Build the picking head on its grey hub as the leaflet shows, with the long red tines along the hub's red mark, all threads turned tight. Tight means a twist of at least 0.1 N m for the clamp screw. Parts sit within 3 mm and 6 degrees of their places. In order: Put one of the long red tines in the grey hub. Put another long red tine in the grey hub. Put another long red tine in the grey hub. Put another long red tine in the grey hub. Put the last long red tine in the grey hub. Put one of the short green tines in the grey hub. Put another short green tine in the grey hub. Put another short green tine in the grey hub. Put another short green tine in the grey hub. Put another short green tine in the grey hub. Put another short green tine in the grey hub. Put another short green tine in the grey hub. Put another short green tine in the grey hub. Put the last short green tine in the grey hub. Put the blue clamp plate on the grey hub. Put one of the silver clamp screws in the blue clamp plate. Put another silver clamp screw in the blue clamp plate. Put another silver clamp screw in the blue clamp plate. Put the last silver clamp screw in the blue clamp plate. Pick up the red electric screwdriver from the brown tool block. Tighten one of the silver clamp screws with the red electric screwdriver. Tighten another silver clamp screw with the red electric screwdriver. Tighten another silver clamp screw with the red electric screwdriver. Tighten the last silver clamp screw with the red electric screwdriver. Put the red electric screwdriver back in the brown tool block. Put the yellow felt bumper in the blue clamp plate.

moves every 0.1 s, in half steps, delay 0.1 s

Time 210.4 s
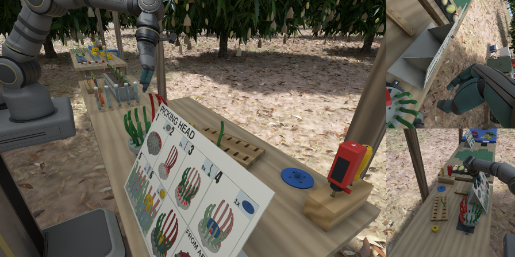C528 R470543400469594514517520404014t513520605i513558605m505536562e403487430

B562499499
B567499499
B571499500
B571499500
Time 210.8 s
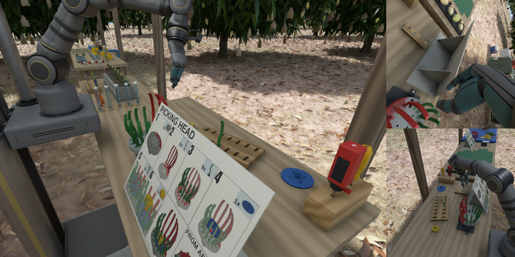C528 R492543412469594514517520404014t513520605i513558605m505536562e425486442

B569499500
B565498499
B559498500
B550499500
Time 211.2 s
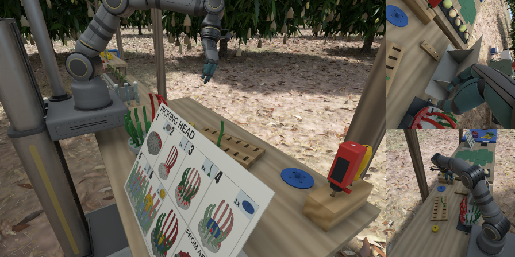C528 R516543425469594514517520404014t513520605i513558605m505536562e449486455

B539500500
B527500500
B515500500
hold
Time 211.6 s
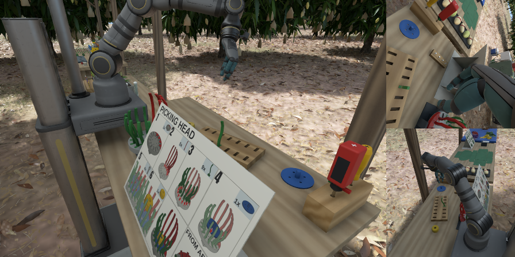C528 R529543433468594514517520404014t513520605i513558605m505536562e459486461

hold
hold
hold
hold
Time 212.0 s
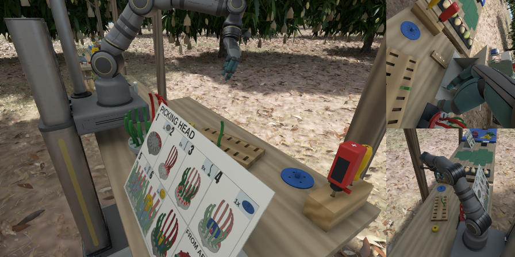C528 R529543433469594514517520404014t513520605i513558605m505536562e459486461

hold
R500502500
R500512500500502500500
R500526498500506500500
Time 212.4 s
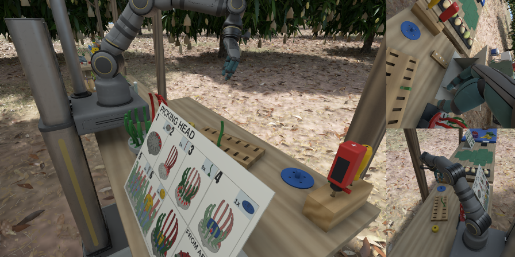C528 R529544433469594514517520404014t513520605i513558605m505536562e459486461

R499544496500520502500
R498558492499534504500
R498570490500552506500
R497580488501564506500
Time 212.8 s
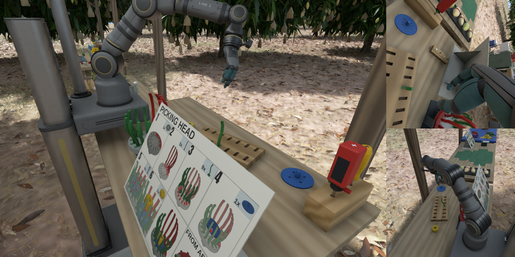C528 R529552432470593519500520402014t513520605i513558605m505536562e464491460

R495586487502572508500
R495588487504574507500
R497586486504574507500
R498582490503570505500
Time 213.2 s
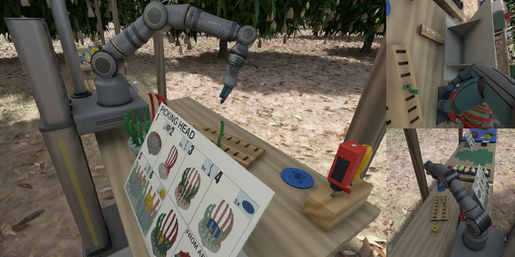C528 R528567430477592533458521412014t513520605i513558605m505536562e473502457

R499576496503556505500
R500570502503540503500
R502560508502522501500
R504546507
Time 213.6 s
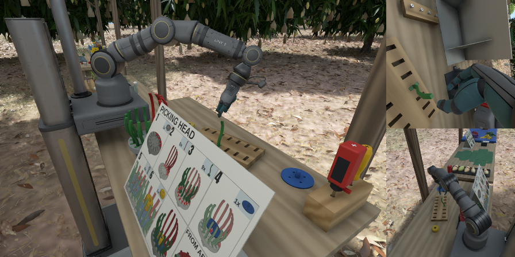C528 R529580430485591539434521427014t513520605i513558605m505536562e478512453

R504526507
hold
hold
hold
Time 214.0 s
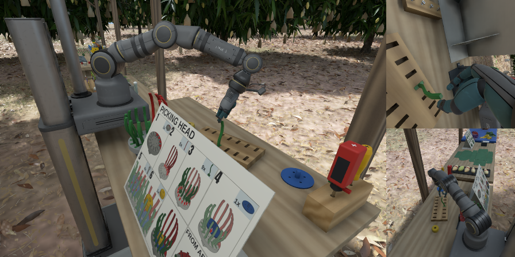C528 R529584431486591540434521428014t513520605i513558605m505536562e478513453

R499508502498502500500t500504500i500498500
R499516504t500506500i500496500
R500526506i500496500
R502526508500502500500t500505500i500495500
R501522506t499505500i500495500
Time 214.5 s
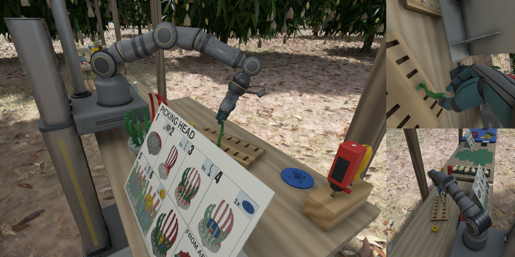C528 R529587432486591539433520429006t513526605i513554605m505536562e479515454

R501514506t499505500i500495500
Rt500505500i501495500
R500502502t500506500i500495500
Rt500506500i500495500
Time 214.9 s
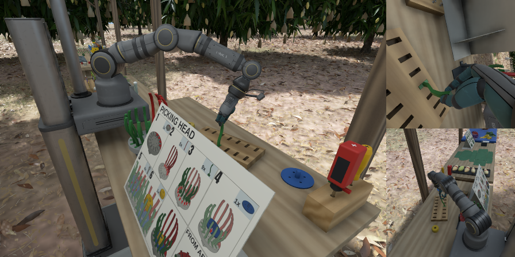C528 R529589433486591539432520429000t513531605i513549606m505536562e479516454

R500498500t500503499i500497499
R500486500t501507497i501494497m500500499
R500472500t501509496i501493497m500500497
R499452496t501510496i501491497
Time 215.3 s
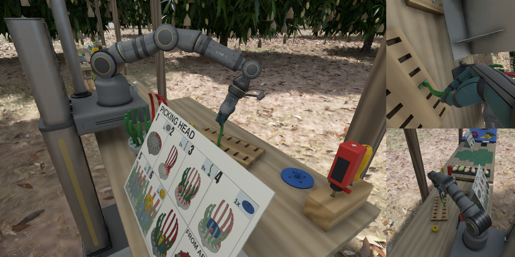C528 R529587432486591539432520429000t512532605i513548605m505536561e479515454

R494440491500502500500t501509497m500500497
R481430472500512500500m500500497
R465424453500526500500
R449422437500546500500
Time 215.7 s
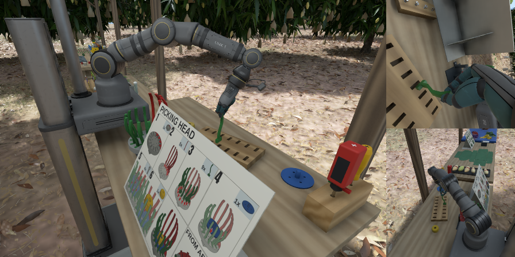C528 R527576429489591540428521433000t512533604i513548605m505537557e476509452

R439422429500562500500m500500497
R431426429500574502500
R425430430500578502500
R418434438500580502500
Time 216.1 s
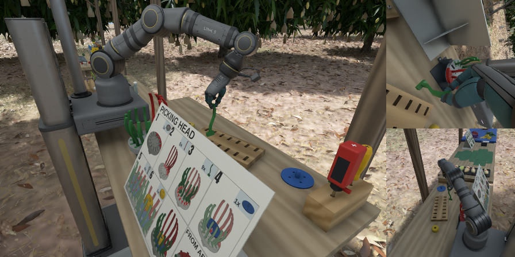C528 R516563417505591541408521467000t512533604i513548605m505537555e470500446

R414438443500580502500m500501499
R407444449500580502500e434442477
R400450455500578502500
R392464465500578502500
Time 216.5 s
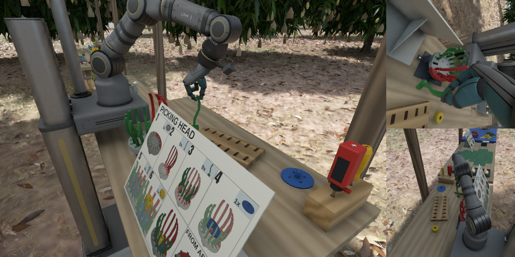C528 R501553407524591534403520513000t512533604i513548605m505538554e459490442

R389482476502578500500
R391510492502578500500
R397534507502574500500
R412556518500564502500
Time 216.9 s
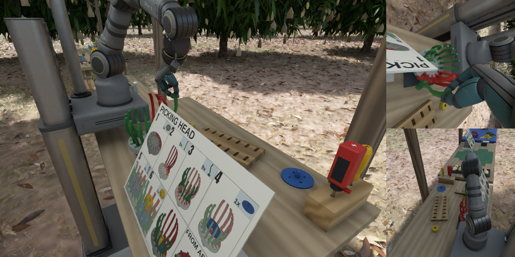C528 R482553404538590521420521556000t512533604i513548605m505538554e446481444

R430566524500548502500
R452566522500530502500
R469560518500516502500
R484550510500508502500
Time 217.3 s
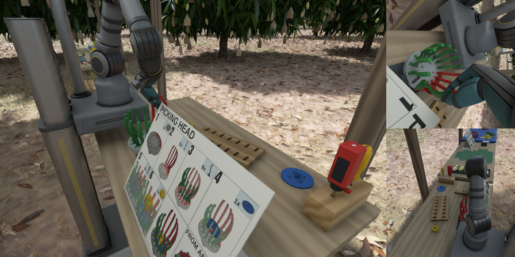C528 R472564407541590512435520573000t512533604i513548605m505538554e441478445

R493538504
R498524500
hold
hold
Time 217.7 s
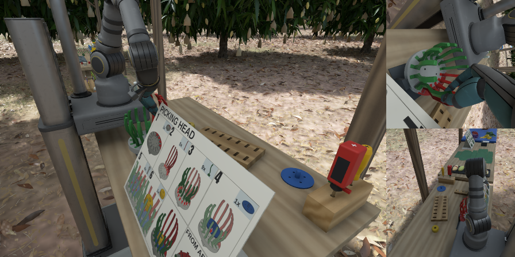C528 R471570407541591511436519574000t512533604i513548605m505538554e443479444

hold
R502498501
hold
R502500501498498500500
R500504502500494500500
R499506504500492500500
R499508504
